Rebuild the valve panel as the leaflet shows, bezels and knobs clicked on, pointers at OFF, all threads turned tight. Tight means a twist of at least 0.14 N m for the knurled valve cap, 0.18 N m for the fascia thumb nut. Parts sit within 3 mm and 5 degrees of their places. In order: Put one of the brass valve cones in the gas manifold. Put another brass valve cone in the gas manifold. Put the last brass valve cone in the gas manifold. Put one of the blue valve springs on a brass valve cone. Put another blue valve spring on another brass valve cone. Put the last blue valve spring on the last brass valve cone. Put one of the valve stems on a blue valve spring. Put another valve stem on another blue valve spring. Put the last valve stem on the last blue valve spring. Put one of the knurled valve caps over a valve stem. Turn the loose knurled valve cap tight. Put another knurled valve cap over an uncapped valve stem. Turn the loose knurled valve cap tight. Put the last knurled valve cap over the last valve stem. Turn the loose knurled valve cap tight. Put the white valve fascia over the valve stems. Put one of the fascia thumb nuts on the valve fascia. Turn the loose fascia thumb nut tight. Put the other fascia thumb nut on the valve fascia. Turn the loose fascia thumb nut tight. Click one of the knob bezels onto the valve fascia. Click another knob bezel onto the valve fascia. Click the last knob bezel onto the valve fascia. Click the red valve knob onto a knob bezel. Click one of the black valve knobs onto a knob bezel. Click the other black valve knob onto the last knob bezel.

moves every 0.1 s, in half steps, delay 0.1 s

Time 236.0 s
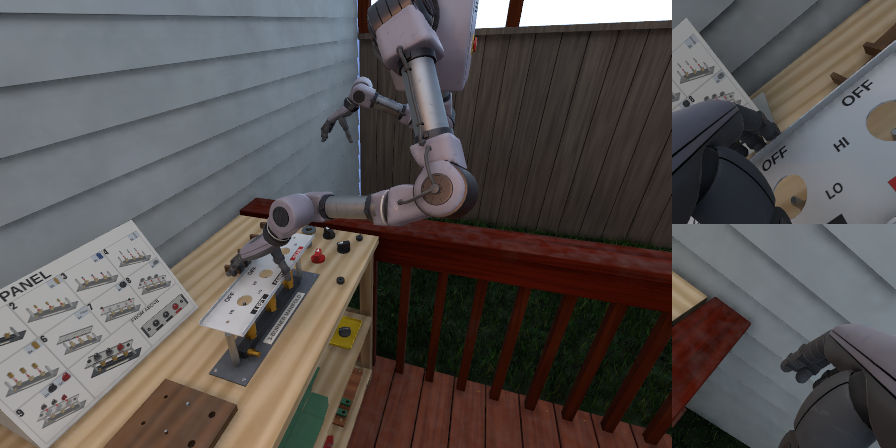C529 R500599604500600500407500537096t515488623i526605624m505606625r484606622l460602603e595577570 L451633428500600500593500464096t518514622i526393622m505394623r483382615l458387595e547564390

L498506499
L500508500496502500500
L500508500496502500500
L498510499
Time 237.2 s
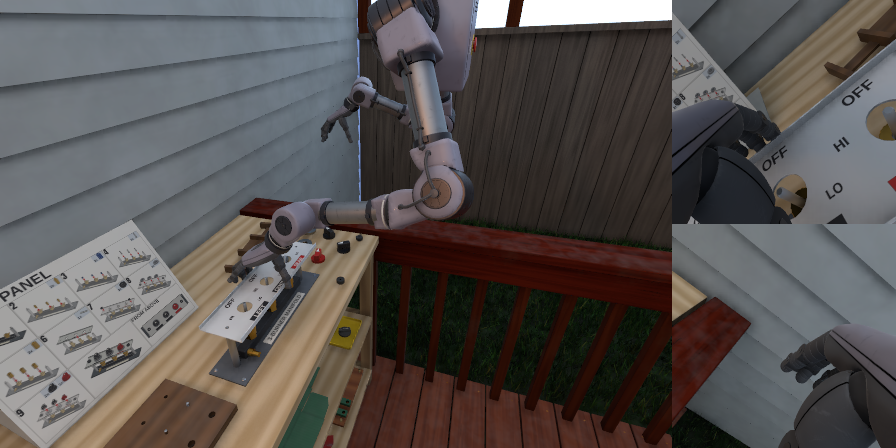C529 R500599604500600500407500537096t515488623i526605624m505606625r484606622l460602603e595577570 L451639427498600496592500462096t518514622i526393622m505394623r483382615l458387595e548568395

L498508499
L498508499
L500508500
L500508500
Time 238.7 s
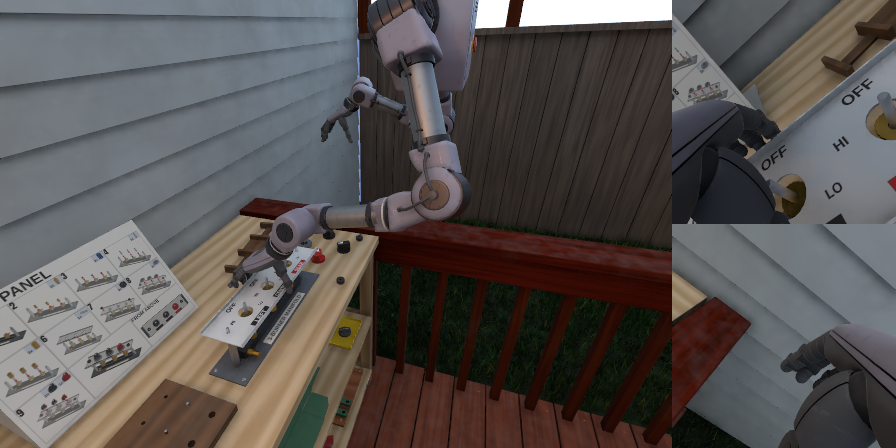C529 R500599604500600500407500537096t515488623i526605624m505606625r484606622l460602603e595577570 L451643427498600496592500462096t518516620i526391620m505391622r482380613l457385594e548569397

L499490502r500501501l500501501
L500468500t500502500i500499500m500498499r500502501l500502502
L500448500t499503499i500496499m500496499r500503502l501503502
L500438500t498504499i500496499m500495499r500503502l501503502
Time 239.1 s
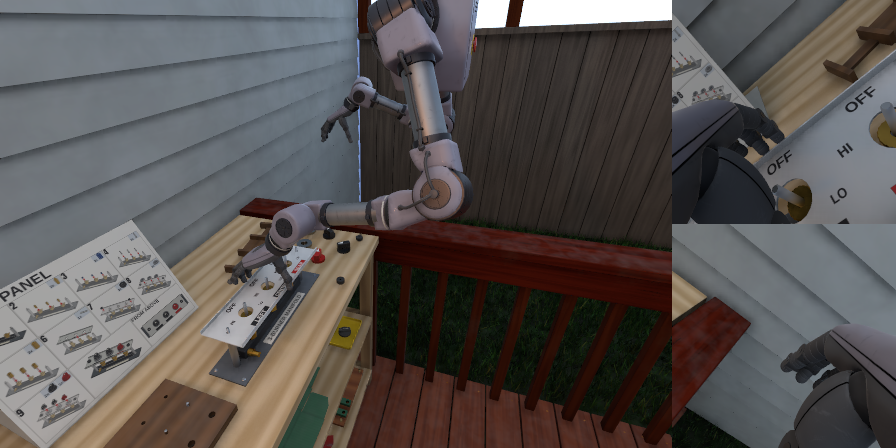C529 R500599604500600500407500537096t515488623i526605624m505606625r484606622l460602603e595577570 L451637427498600496592500462096t518518620i527389620m505389621r483381615l458388596e548567394

L500442500t498503498i500497499m500496499
L500462500i500498500m500497500
Lt499501499i500498500m500498500
hold
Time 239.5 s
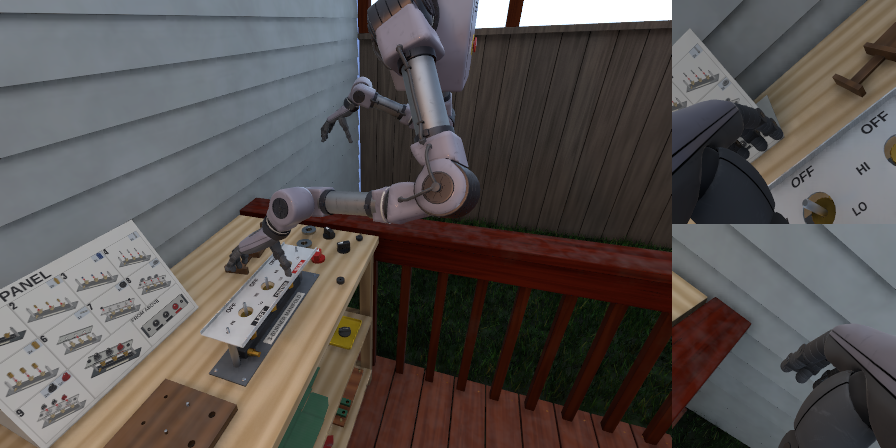C529 R500599604500600500407500537096t515488623i526605624m505606625r484606622l460602603e595577570 L451629427498600496592500462096t516521618i527385619m505384620r483384616l458389597e547563388

hold
hold
Lt500500501i500501501m500507501r500502500
Lt500497503i500505503m500531499r502523504l502507505
Lt500493504i499508504m500558481r505560490l508539510
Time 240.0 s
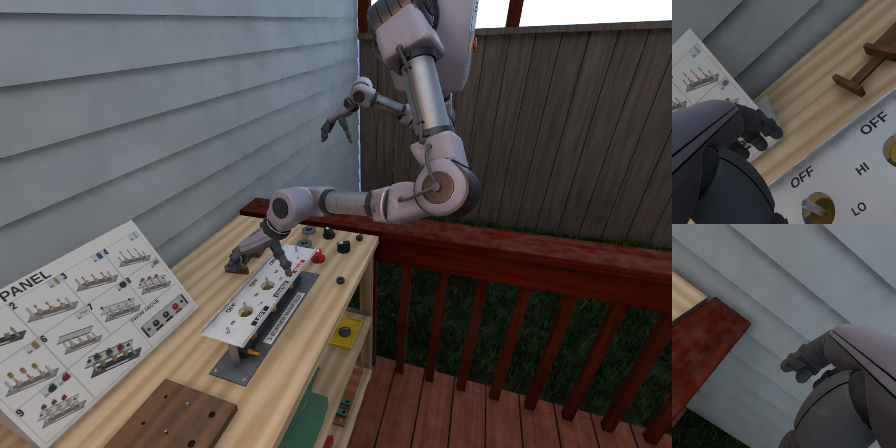C529 R500599604500600500407500537096t515488623i526605624m505606625r484606622l460602603e595577570 L451629427498600496592500462096t515522618i527385619m505386620r483384616l458389597e547563388

Lt500491504i499509504m500558463r505569461l514567490
Lm500536458r503544451l512559463
Lr501515464l505530456
hold
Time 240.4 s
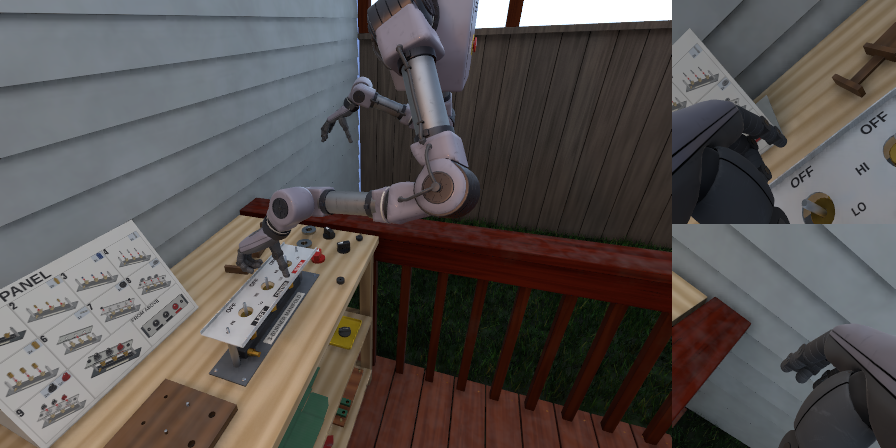C529 R500599604500600500407500537096t515488623i526605624m505606625r484606622l460602603e595577570 L451629427498600496592500462073t516513623i526395624m505455580r489459575l473461577e547563388

Lr500501495l500500491
Lr500500498l500500497
hold
Ll500500499
hold
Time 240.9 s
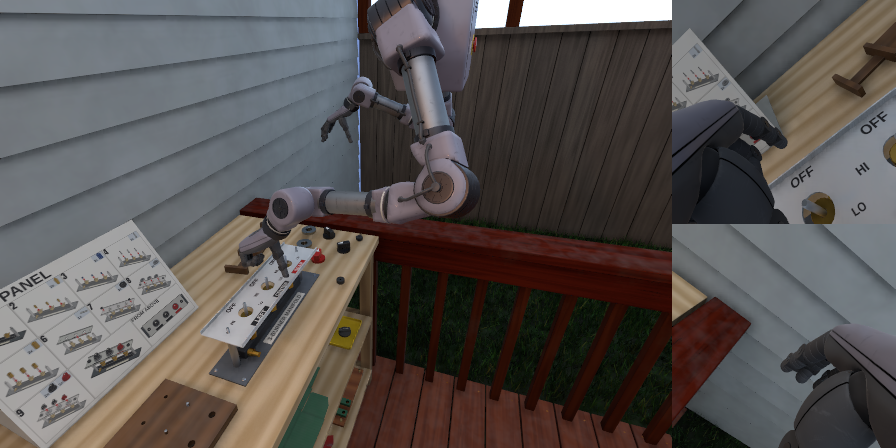C529 R500599604500600500407500537096t515488623i526605624m505606625r484606622l460602603e595577570 L451629427498600496592500462071t516512623i526395624m505457575r489460566l473463560e547563388

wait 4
L511490509500504500500t500495501i500503501
L526482520500510500500t499491501i499509501
L552490537501518498500t500489501i499511501
L576506551501524498500t500489500i499511500
L587514561503526499500t500489500i499510500
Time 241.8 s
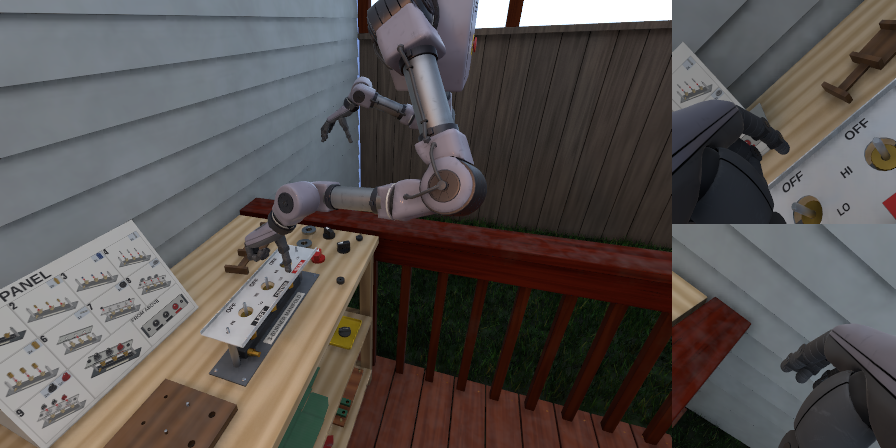C529 R500599604500600500407500537096t515488623i526605624m505606625r484606622l460602603e595577570 L458627432499600496589500454055t515502624i525406626m505457575r489460566l473463560e554563391

L589514561503526499500t500489500i499510500
L585514560503526499500i499511500
L587514561503526499500t500494500i500505500
L587514562503526499500t500496500i500505500
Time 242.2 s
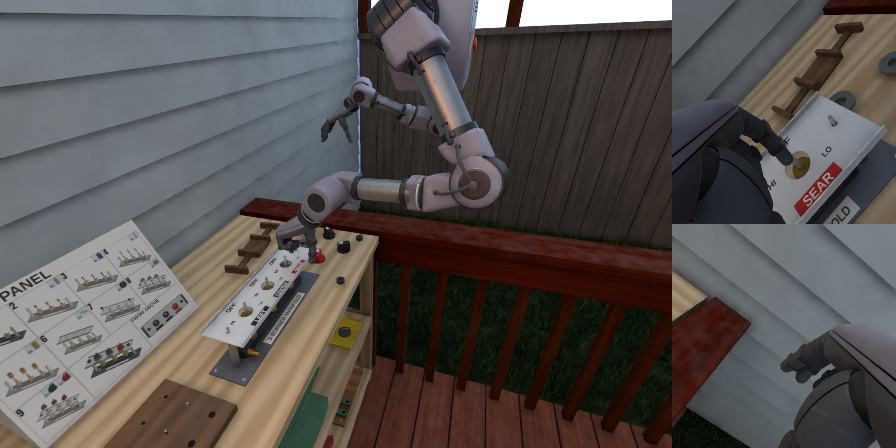C529 R500599604500600500407500537096t515488623i526605624m505606625r484606622l460602603e595577570 L476630445498600498579500438037t515490624i524419626m505457575r489460566l473463560e572565406

L586518560502526496500
L579536555502530496500t500498500
L567558548503532499500t500502500
L544582529503532499500t500493500i499509499m500500499r500500499l500500499
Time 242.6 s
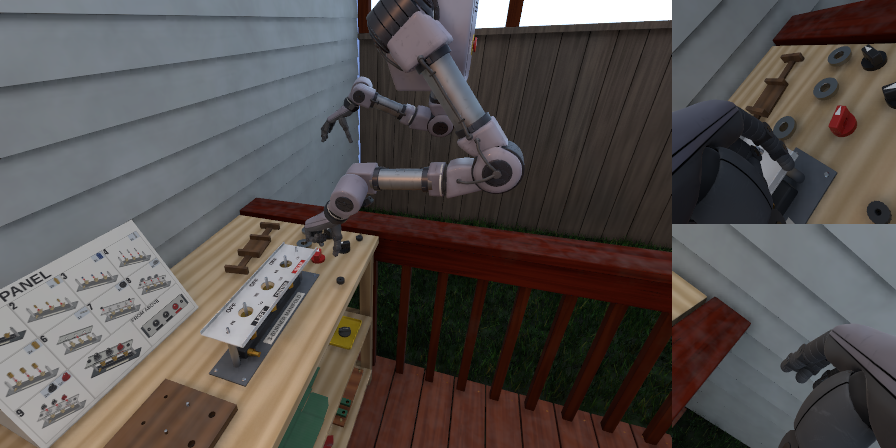C529 R500599604500600500407500537096t515488623i526605624m505606625r484606622l460602603e595577570 L491634456499600499567500426032t516486624i523422626m505457575r489460566l473463560e582564419

L521592513502528496500t499500500i500501500l500499500
L504584502501522498500t500496500i500502500
L500564500501516498500t500501500i501496500
L501536498i500497500
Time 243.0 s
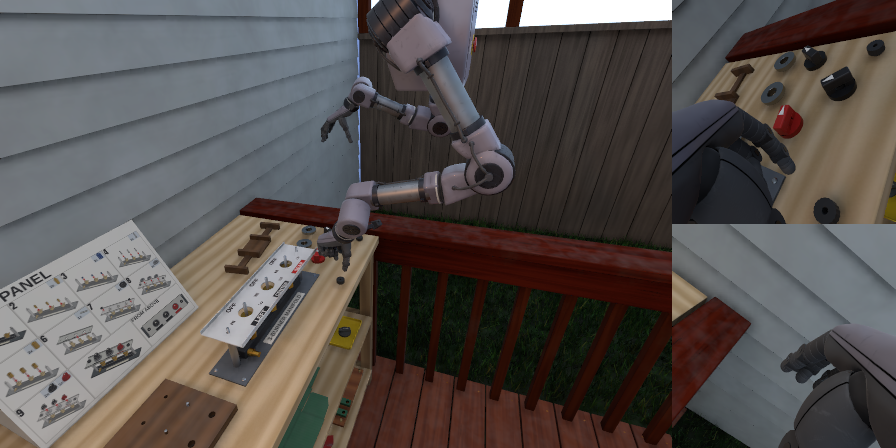C529 R500599604500600500407500537096t515488623i526605624m505606625r484606622l460602603e595577570 L497651460500600500551500414028t515484624i523426625m505457574r489460566l473462560e578567422

L498512499
Ll500501500
hold
hold
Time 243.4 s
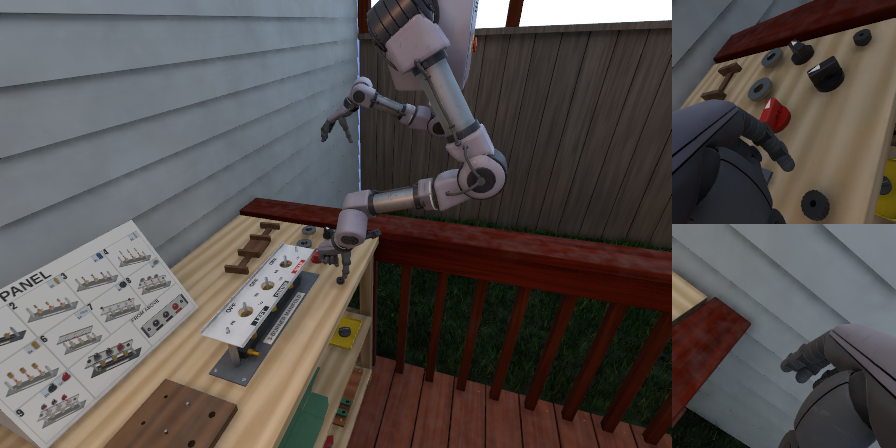C529 R500599604500600500407500537096t515488623i526605624m505606625r484606622l460602603e595577570 L497656460500600500548500412030t515484624i523423625m505457574r489460566l473463560e575569421

hold
L499516502t500496500i500503500
L498532504t500495500i500505500
L498538506t500495500m500500501
L498534504t500496500i500504500
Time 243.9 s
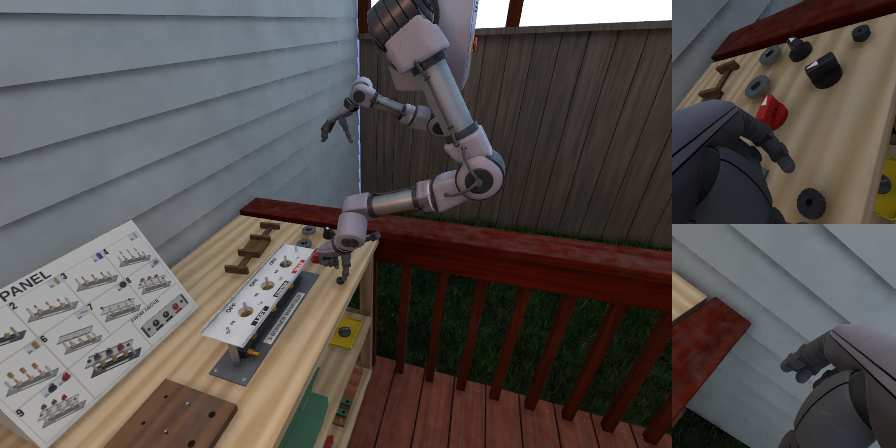C529 R500599604500600500407500537096t515488623i526605624m505606625r484606622l460602603e595577570 L497660460500600500548500412024t515481624i523427625m505457574r489460566l473463560e573571423

L499530502t500496500i500504500
L500526500t500496500i500504500
L501518498t500496500i500504500
Lt500496500i500504500
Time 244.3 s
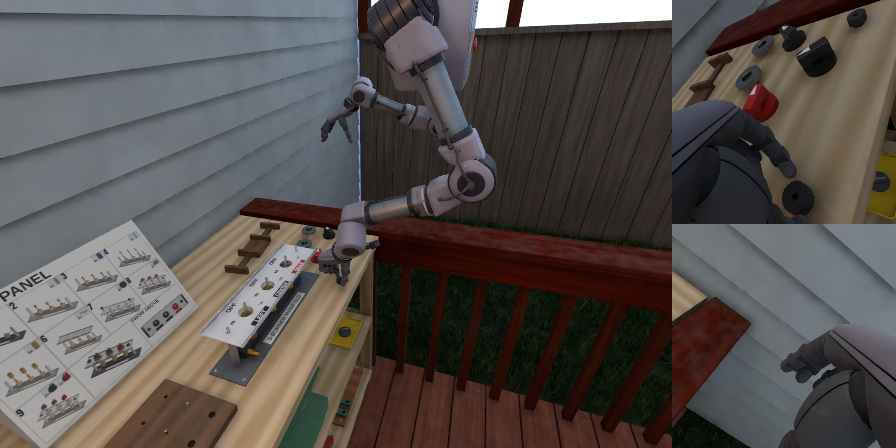C529 R500599604500600500407500537096t515488623i526605624m505606625r484606622l460602603e595577570 L497666461500600500548500412017t515476624i522431625m505457575r489460566l473463560e571572424

Lt500496500i500504500
Lt500496500i500504500
Lt500495500i500504500
Lt500497499i500502499m500500499
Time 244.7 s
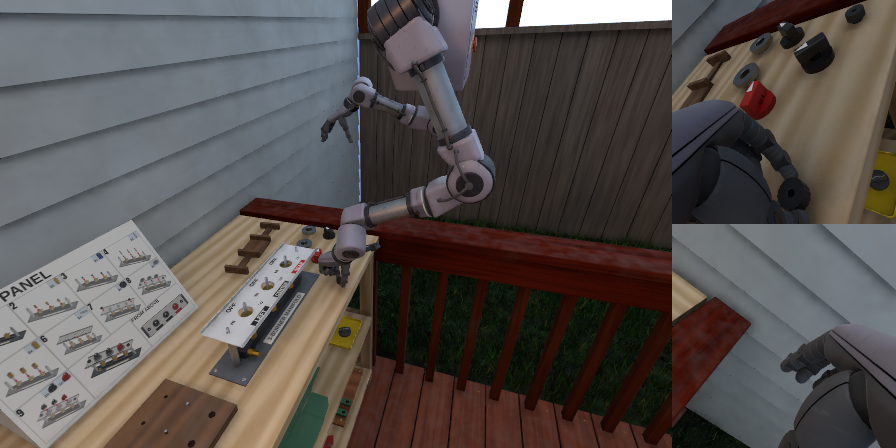C529 R500599604500600500407500537096t515488623i526605624m505606625r484606622l460602603e595577570 L497667461500600500548500412012t515472625i522435626m505457575r489460566l473463560e571572424

Lt501493498i500506498m500500498r500500499l500499498
L500496500t501489497i499511497m500500497r500500497l500500497
L499474502i499511497m500500497
L499446502t501489497i499511496m500500497r500500497l500500498
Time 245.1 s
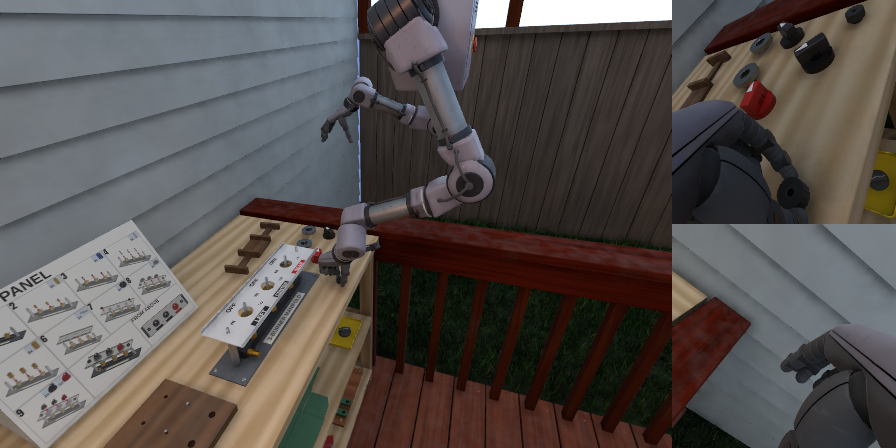C529 R500599604500600500407500537096t515488623i526605624m505606625r484606622l460602603e595577570 L497666461500600500548500412010t515471624i522436625m505457572r489460564l473462557e572572424

L500418500t502489497m500500497r500500497l500500498
L498402495500498500500i499511497m500500497l500500498
L479404478495486496500t503489497m500500497r500500497l500500498
L457420458489472491500
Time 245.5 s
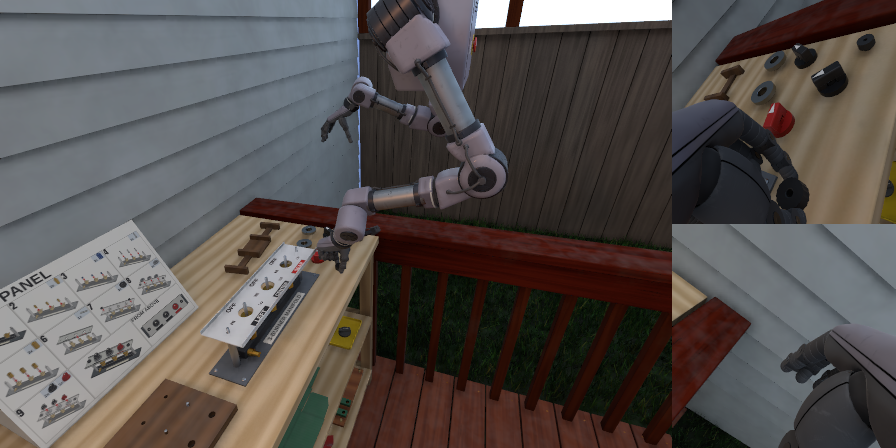C529 R500599604500600500407500537096t515488623i526605624m505606625r484606622l460602603e595577570 L497649460500600500549500413009t514471624i522436625m505456568r489460560l473463555e578567420

L434436444485456489500m500500497r500499497l500499498
L424448438482448490500
L422454439485440494500m500500497l500499498
L417454439487434495500m500499498r500499499
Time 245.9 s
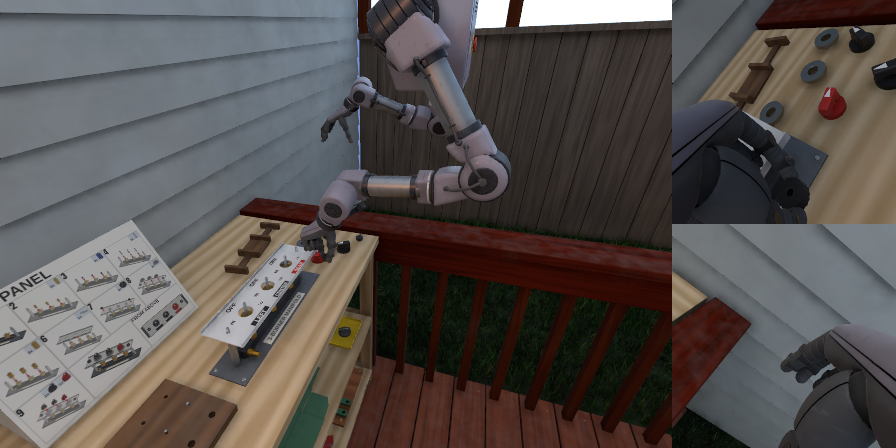C529 R500599604500600500407500537096t515488623i526605624m505606625r484606622l460602603e595577570 L484636448509599491573487433009t515470624i522436626m505456565r488459557l473462553e570569412

L423460446490432498500
L426464449494432500500m500499499r500498499l500499499
L430472451495432502500
L433478452497432503500
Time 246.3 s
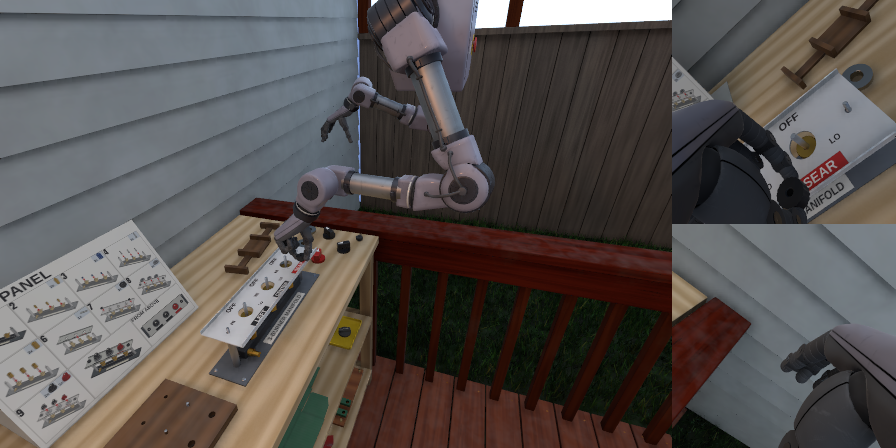C529 R500599604500600500407500537096t515488623i526605624m505606625r484606622l460602603e595577570 L469628438515598492595483475010t515470624i522436626m505455563r488457556l472461551e559571407

L440488457497432501500
L442492458499432502500
L444496457499432502500
L447500456499432502500
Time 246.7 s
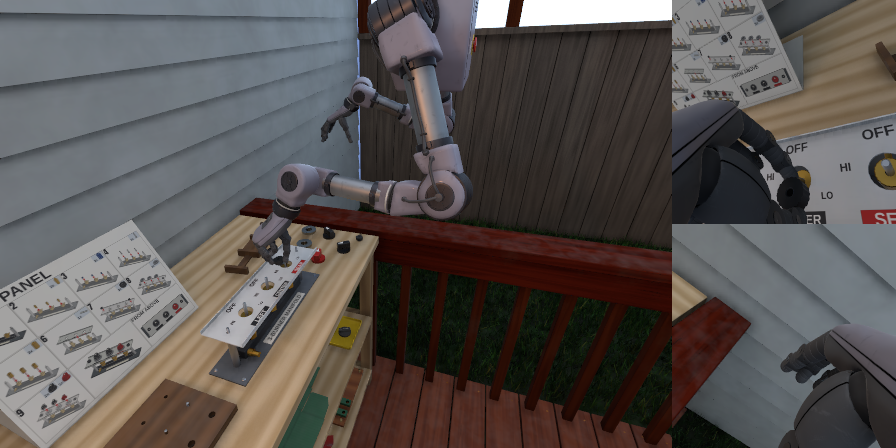C529 R500599604500600500407500537096t515488623i526605624m505606625r484606622l460602603e595577570 L456625429516599499596484522010t515470624i522436626m505455563r488457556l472460551e548574406

L451504458499432502500
L453504456499432502500
L459504459499434502500
L461506458497432503500
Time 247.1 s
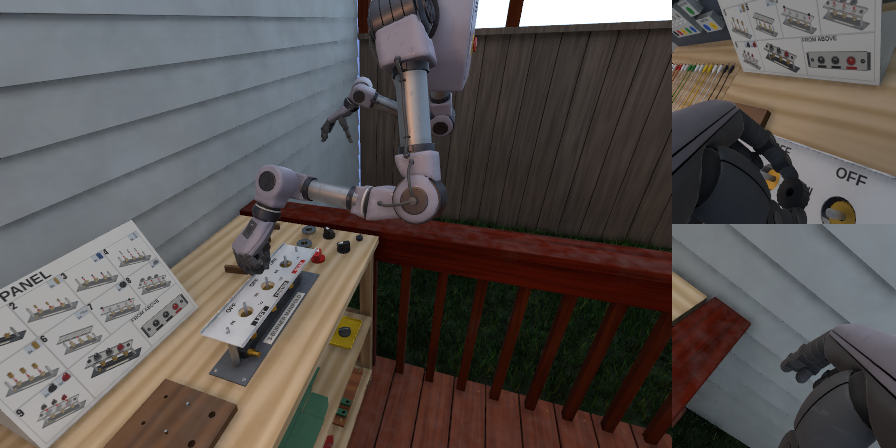C529 R500599604500600500407500537096t515488623i526605624m505606625r484606622l460602603e595577570 L448625421514599506579485559010t515470624i522436626m505455563r488457556l472460551e539576407

L463506458497432503500
L467504460497434503500
L471502462495434502500
L474502463492432503500
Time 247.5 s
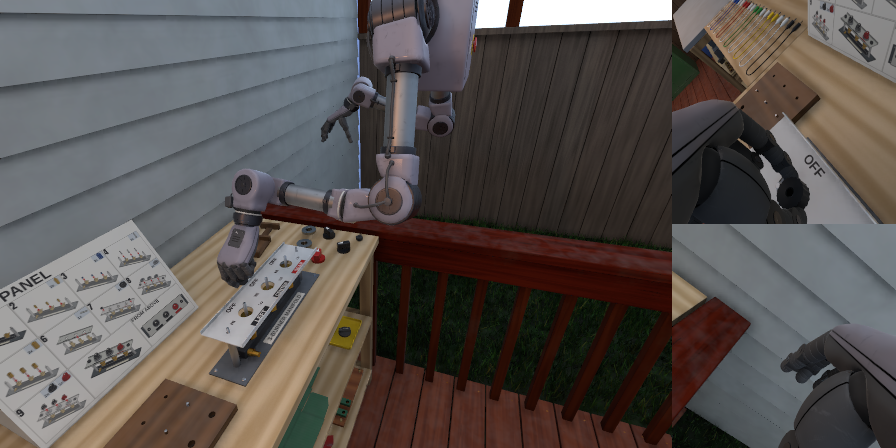C529 R500599604500600500407500537096t515488623i526605624m505606625r484606622l460602603e595577570 L439626412508599511537487592010t515470624i522436626m505455563r488457556l472460551e524577411

L478500465490432502500
L482496466488434502500
L485494470487434501500
L487494473487438501500
